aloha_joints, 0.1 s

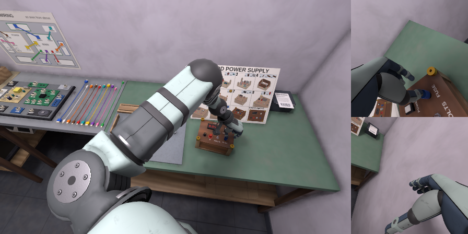R joints 166 -1 -85 100 -79 -37 -11, 332 -454 549, 0 0 -100, 100 0 0, 81, tips 13 -10 103, 18 89 104, 3 90 105, -11 90 102. L joints 105 -1 -13 76 -41 -2 -41, 572 139 111, 0 0 -100, -60 80 1, 12, tips 12 -22 104, 13 -57 106, 5 -36 62, -9 -34 55. Torso joints 837. Base. Head 43 52. Camera 109 51 764, 45 42 -79, 69 -73 0
[1.839, -0.022, -0.229, 1.335, -0.723, -0.032, -0.718, 0.15, 0.012, -0.022, 0.104, 0.013, -0.057, 0.106, 0.005, -0.036, 0.062, -0.009, -0.034, 0.055, 2.891, -0.023, -1.489, 1.744, -1.374, -0.651, -0.187, 1.00, 0.013, -0.010, 0.103, 0.018, 0.089, 0.104, 0.003, 0.090, 0.105, -0.011, 0.090, 0.102, 0.837, 0.000, 0.000, 0.000, 0.757, 0.906]

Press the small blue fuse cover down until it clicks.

[1.818, -0.016, -0.229, 1.320, -0.722, -0.027, -0.724, 0.15, 0.013, -0.021, 0.104, 0.013, -0.057, 0.106, 0.005, -0.037, 0.062, -0.009, -0.034, 0.055, 2.890, -0.022, -1.487, 1.743, -1.373, -0.650, -0.186, 1.00, 0.013, -0.010, 0.103, 0.018, 0.089, 0.104, 0.003, 0.090, 0.105, -0.011, 0.090, 0.102, 0.837, 0.000, 0.000, 0.000, 0.756, 0.906]
